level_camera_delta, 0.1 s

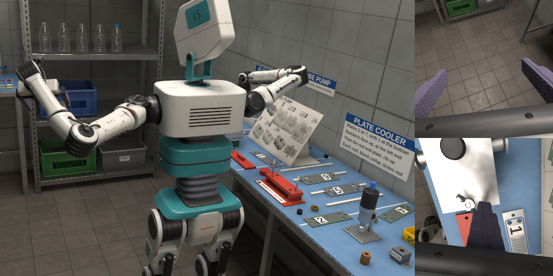R 229 704 2041, -1 100 1, 99 1 12, 0. L -555 499 1499, -5 66 75, 98 -10 16, 128. Base. Camera 833, 3 36 93, 100 -9 0

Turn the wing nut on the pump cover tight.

R488501476500483499501 L500500500 B500500500
